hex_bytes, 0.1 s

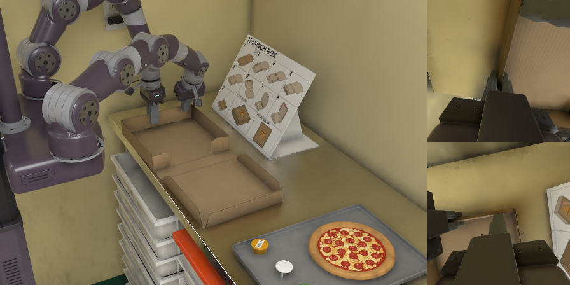R -106 835 1728, -22 88 41, 88 0 47, 0. L -215 864 1692, 0 100 0, 48 0 -88, 13. Base. Camera 1788, 0 49 87, 100 0 0

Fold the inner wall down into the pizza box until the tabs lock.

800800800800800800FFF7F68007F48818057FFE9F800800800
